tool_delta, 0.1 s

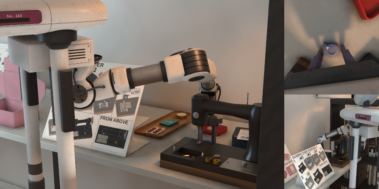R 260 636 1661, 1 100 0, 91 -1 41, 54. Base. Camera 1505, 0 26 97, 100 0 0

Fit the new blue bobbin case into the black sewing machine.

R500500500500500500460 B500500500
